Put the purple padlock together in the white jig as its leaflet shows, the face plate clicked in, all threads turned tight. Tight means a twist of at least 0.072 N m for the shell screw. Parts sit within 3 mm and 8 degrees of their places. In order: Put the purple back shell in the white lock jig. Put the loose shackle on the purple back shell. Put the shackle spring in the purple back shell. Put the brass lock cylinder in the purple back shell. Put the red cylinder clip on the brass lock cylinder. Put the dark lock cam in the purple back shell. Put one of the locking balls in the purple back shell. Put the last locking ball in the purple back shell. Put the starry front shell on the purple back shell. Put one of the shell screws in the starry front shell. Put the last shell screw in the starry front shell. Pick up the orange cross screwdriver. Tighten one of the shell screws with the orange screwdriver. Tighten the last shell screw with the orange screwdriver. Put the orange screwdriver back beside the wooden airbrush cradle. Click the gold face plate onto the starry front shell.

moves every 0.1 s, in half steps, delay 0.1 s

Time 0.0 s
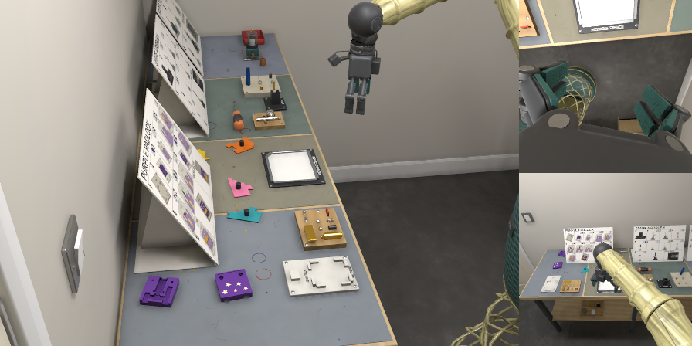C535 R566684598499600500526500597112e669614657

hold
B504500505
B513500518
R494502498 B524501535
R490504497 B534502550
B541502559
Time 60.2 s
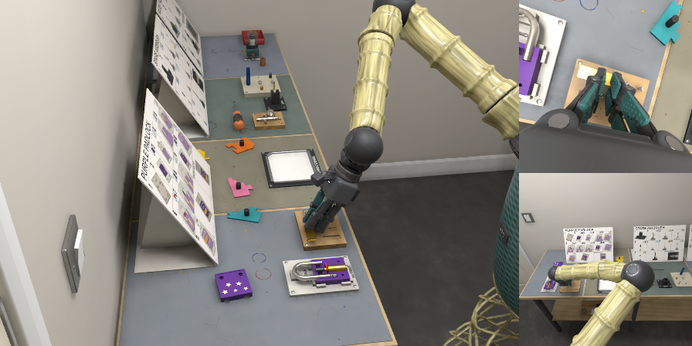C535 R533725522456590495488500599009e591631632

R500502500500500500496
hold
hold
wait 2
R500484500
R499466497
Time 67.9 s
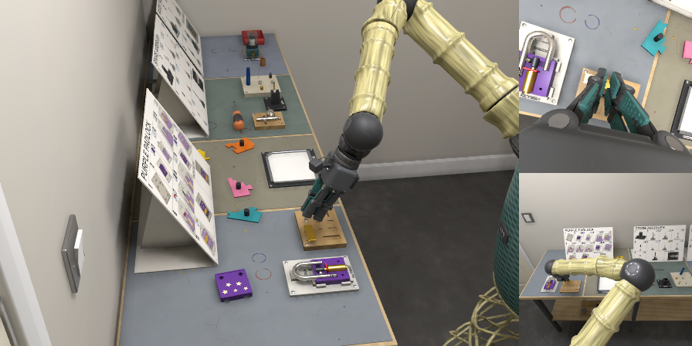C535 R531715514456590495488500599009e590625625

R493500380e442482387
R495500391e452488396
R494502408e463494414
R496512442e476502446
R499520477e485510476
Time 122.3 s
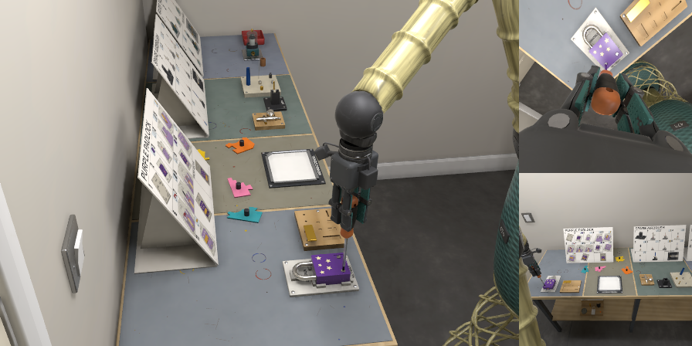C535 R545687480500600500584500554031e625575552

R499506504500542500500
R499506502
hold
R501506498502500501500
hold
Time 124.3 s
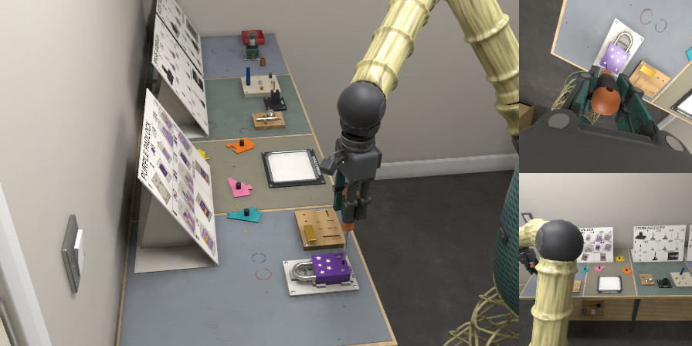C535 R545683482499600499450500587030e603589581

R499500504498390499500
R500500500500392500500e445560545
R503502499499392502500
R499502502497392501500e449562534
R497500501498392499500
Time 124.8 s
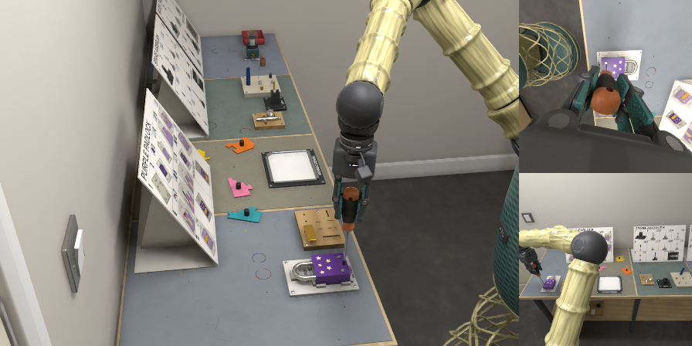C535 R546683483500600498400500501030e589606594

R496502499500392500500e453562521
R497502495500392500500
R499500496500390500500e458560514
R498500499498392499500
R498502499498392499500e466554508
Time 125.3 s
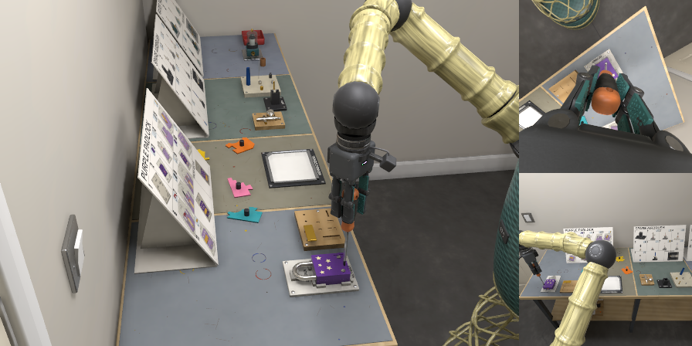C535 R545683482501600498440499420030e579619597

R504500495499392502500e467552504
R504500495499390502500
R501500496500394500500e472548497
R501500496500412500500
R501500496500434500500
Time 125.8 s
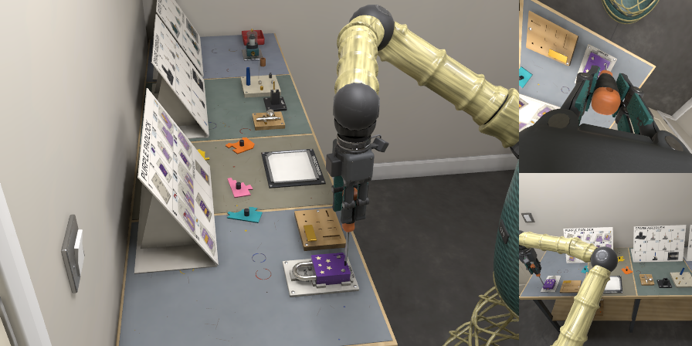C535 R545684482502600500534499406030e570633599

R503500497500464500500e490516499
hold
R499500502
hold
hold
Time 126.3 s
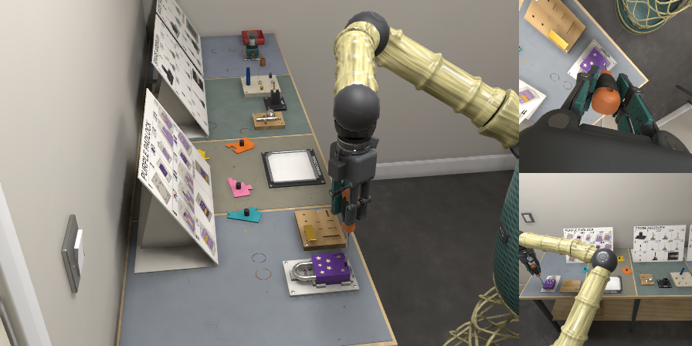C535 R545684482502600500555499416030e568637598

hold
R494504498
R490508497
R495510496
R499512497
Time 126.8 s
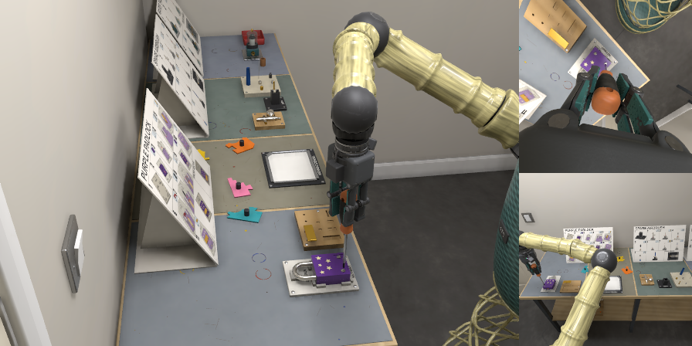C535 R544685481502600500555499416030e568637598

R500514500
R500512500
R501508498
hold
hold
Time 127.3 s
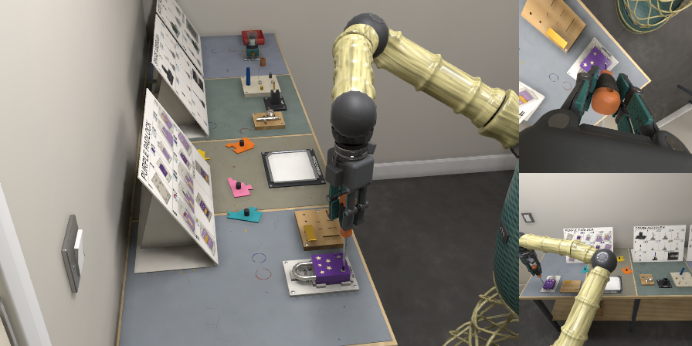C535 R544687481501600500555500416031e567638598

hold
R500506500500526500500e504496501
R502506501500556500500
R502508501500582500500e516470503
R503506503500600500500e520462502
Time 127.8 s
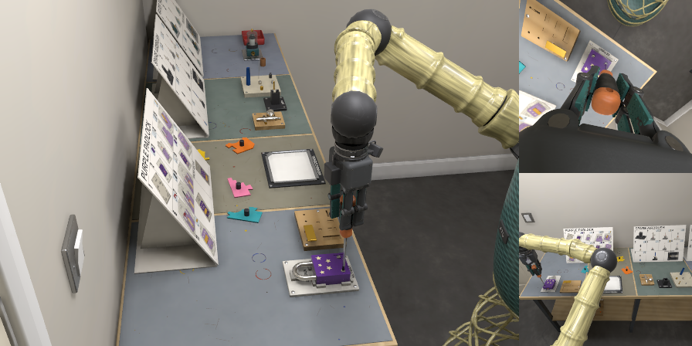C535 R544687481501600500529500404031e569635598

R499506502501606498500
R502506501501608498500e528454497
R503506499503608499500
R504506499502608501500e532450492
R504506501500608500500
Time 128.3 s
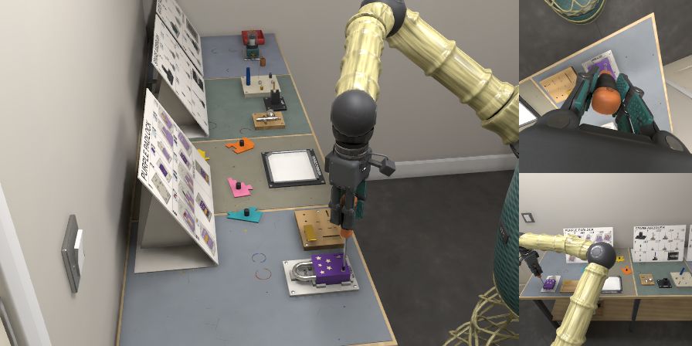C535 R544687482502600499435500424031e576623597

R501506503501608498500e536446486
R503506499503608499500e538444481
R504506499503608499500
R504506499503608499500e544440468
R504506499503608499500
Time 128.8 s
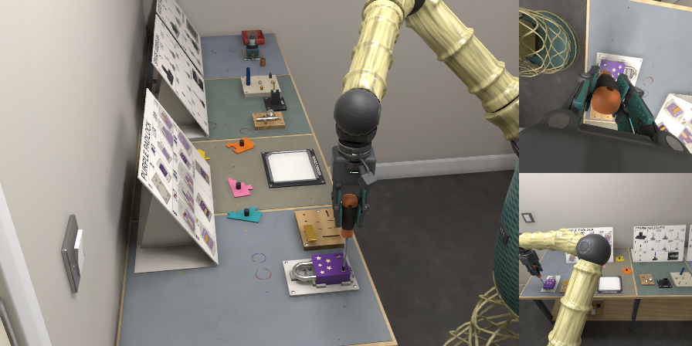C535 R545687482499600497403500525031e589604592

R501506496503608497500e548442457
R501506496503608497500
R503506497503608499500e553444448
R503506497503608499500
R503506499501608498500e556448436
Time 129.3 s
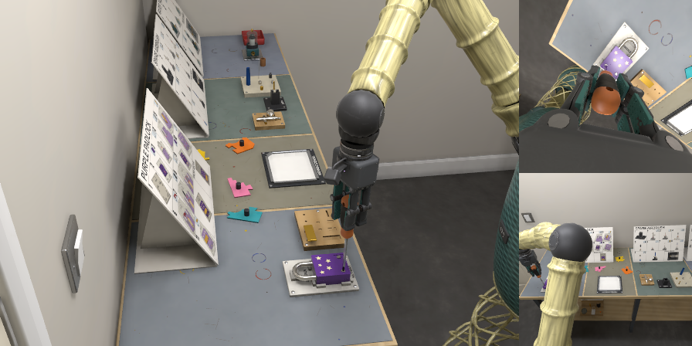C535 R546687481498600498470501595031e603589579

R501506496503610499500e556452430
R501506496503610499500
R499506496503608499500
R499506496503608499500e557466414
R497506497503606499500
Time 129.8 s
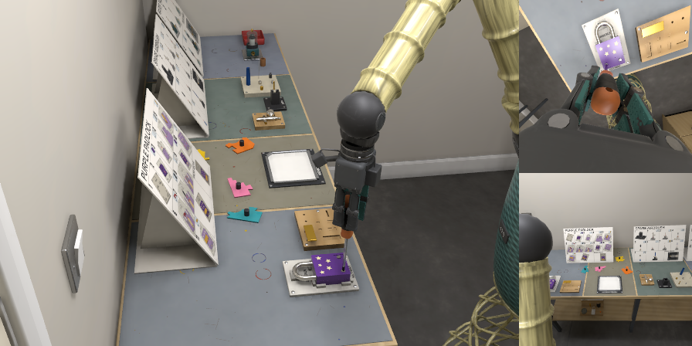C535 R546687480498600500558501581031e617579563

R496506499503592499500
R500504500502572501500e541488438
R499498502502532501500
R499490502502492501500
R499486502500462500500
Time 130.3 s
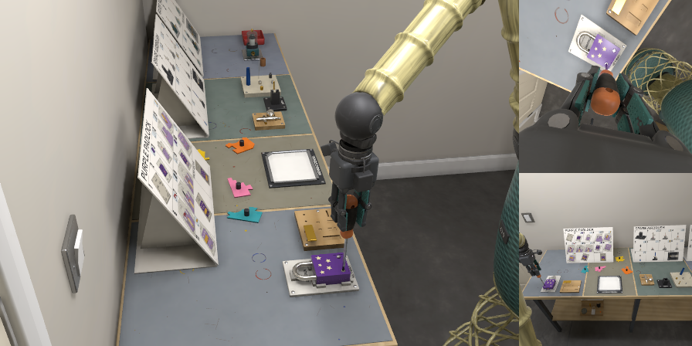C535 R545687480499600501594500535031e627574547

R504490499500438500500
R504496501500414500500e452518571
R502500501500394500500
R501500504498388499500e433538590
R503498503498386499500
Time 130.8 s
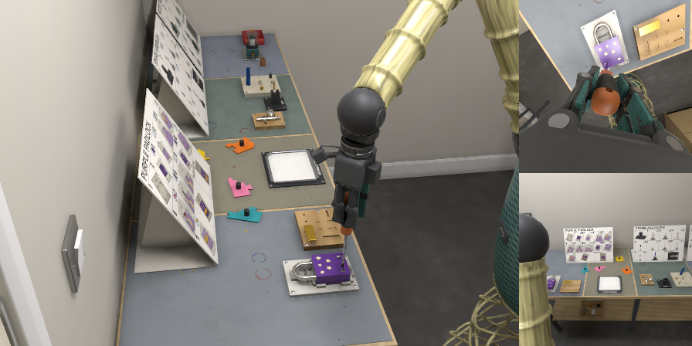C535 R545685480498600500544500590030e618578562

R503496503498386499500e432552579
R502498501500386500500
R499500502500386500500e435560563
R499500504498386499500
R499498504498386499500e441564552
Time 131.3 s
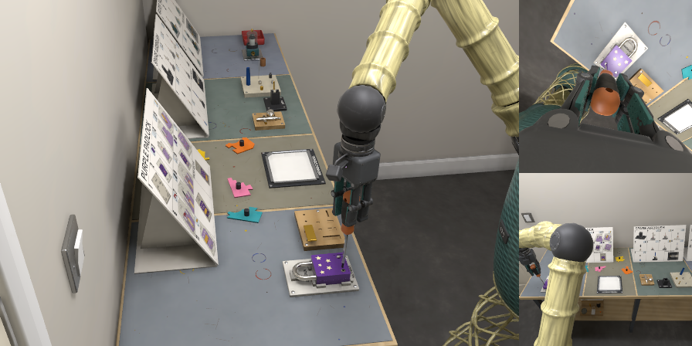C535 R546684482499600498432501573030e597595586

R500498500500386500500
R501500498500386500500e447564535
R501500498500386500500
R497500503498388499500e453562527
R497498501498390499500e455562521
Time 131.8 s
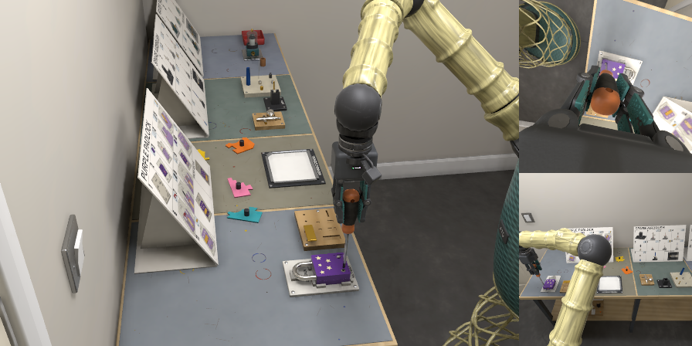C535 R545684482501600498403500475030e583612595

R499500497500390500500
R503500499499390502500e463554509
R502498501497390501500
R499498502498392499500e467554506
R501500498500392500500e466554500
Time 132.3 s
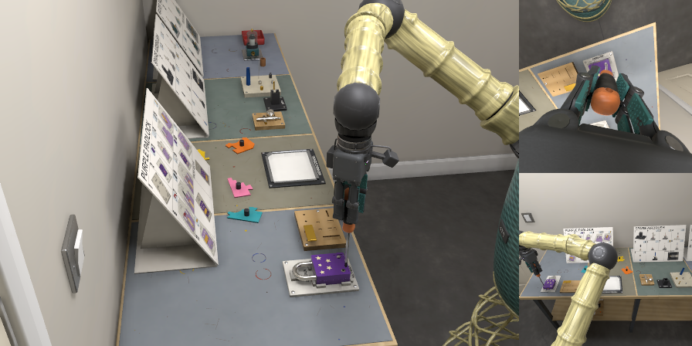C535 R545684482502600499463499407030e576624599

R499500496500392500500
R501498496500400500500e476544496
R504498499499414502500
R501500498500442500500
R501500498500476500500
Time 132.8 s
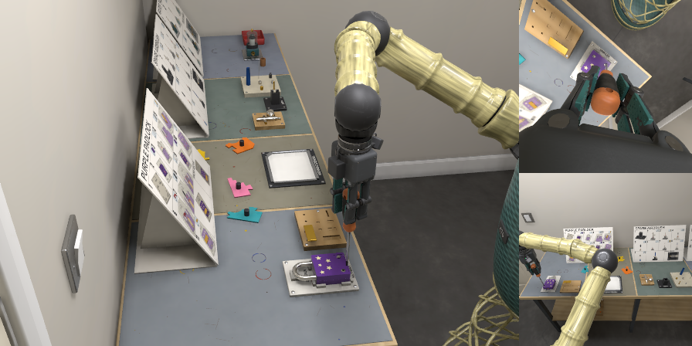C535 R545684482501600500553500415030e568637598

hold
hold
hold
R497502497501500503500
R492506493e494506494
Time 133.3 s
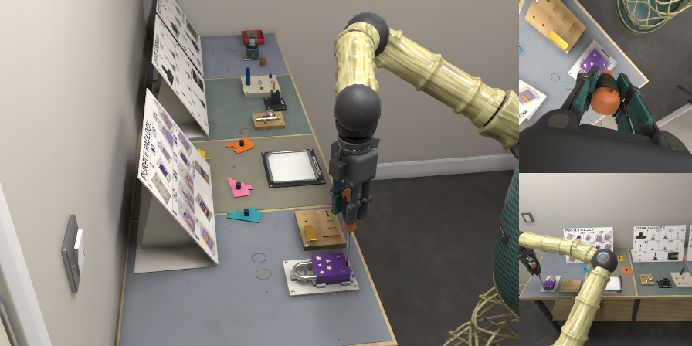C535 R545684482501600501555500416030e568637598

R493512496
R496514499
R500514500
R500512500
R500508500
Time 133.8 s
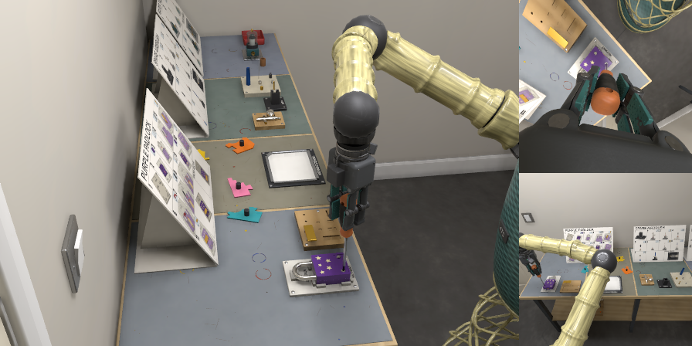C535 R544687481500600501555501416031e567639597

hold
hold
R500506500500526500500
R500506500500556500500e510482503
R501506503500582500500
R501504503500600500500e521462500
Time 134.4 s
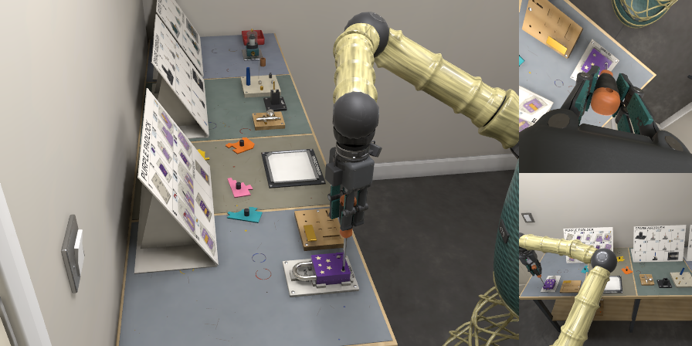C535 R544687481500600501529501404031e569634598

R503504503500606500500
R502504501503608499500e527454496
R502504501503608499500
R503504499503608499500e530450491
R504504499502608501500
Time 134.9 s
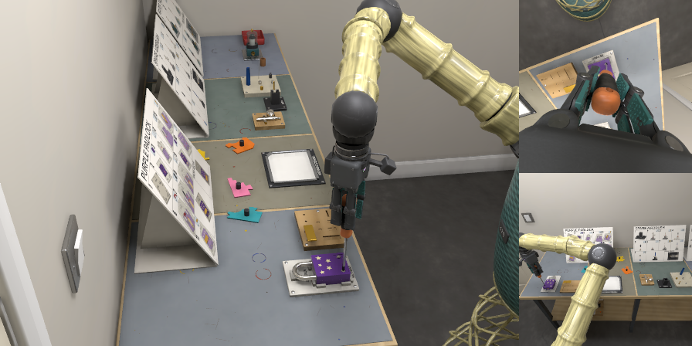C535 R544687482501600500443501418030e575624597

R504504501502608501500e533448488
R502506501503606499500
R503506503501608498500e538446481
R504506499503608499500
R506506500503606499500e542444467
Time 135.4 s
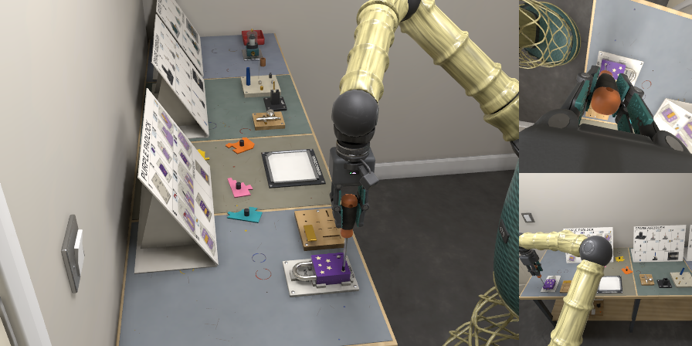C535 R545687482501600497401501516030e587606593

R503506497503608497500
R504506495503608497500e545446458
R502506494503608497500
R503506499501606498500
R503506499501606498500e556446445
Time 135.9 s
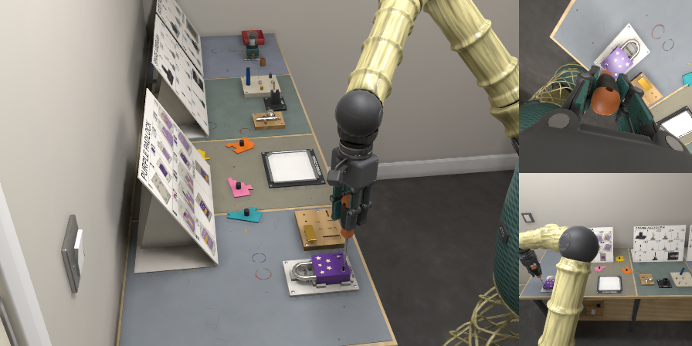C535 R545687481500600498462502592031e601591582

R504506495503608499500
R500506494503608497500e558452424
R499506496503608497500e556458424
R499506496503608499500
R497506497503604499500e561466417
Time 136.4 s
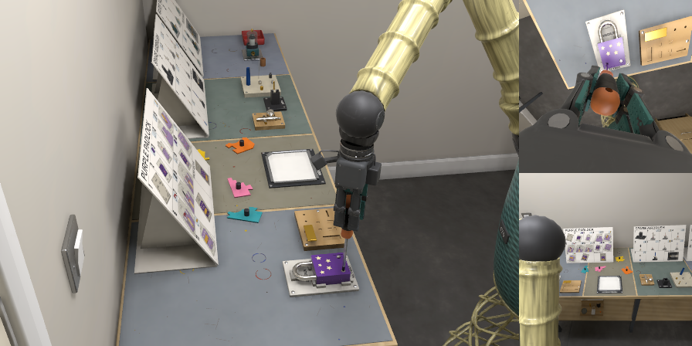C535 R545687481499600498559502581031e617578563

R501506496504592501500
R500504500502572501500e544482436
R500496500502532501500
R500488500502492501500
R500486500502460501500
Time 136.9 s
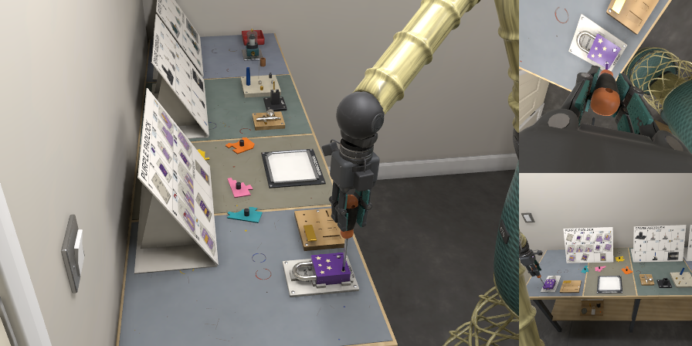C535 R545687480498600499594502535031e626574552

R504490501500436500500e461516555
R503496503498412499500e444528576
R501498504498396499500
R502498501500388500500e429546582
R502498501500386500500
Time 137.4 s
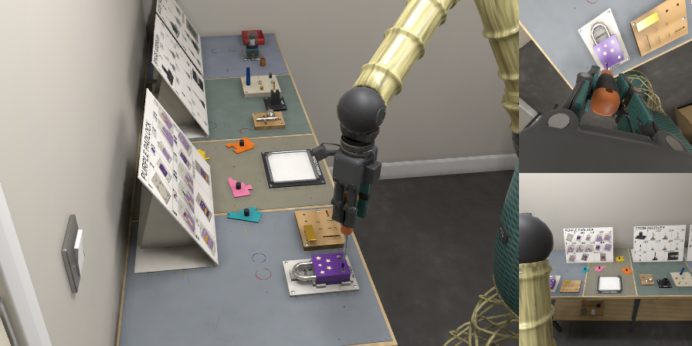C535 R546685481498600498553502585030e616579566

R501500504498386499500
R501500504498386499500e433558564
R502498501500386500500
R500498500500386500500e439564545
R500500500500384500500
